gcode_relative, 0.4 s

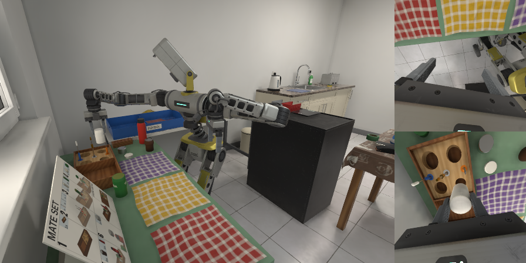R 453 -330 214, 0 0 -100, -94 34 0, 46. L 250 320 242, 0 0 -100, -64 -77 -1, 110. Base. Camera 902 746 592, -73 -58 -35, -62 78 -1

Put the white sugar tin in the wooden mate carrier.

T1 G91 G1 X2.9 Y7.2 Z-45.8 A0.0 B0.0 C0.0 S43.3
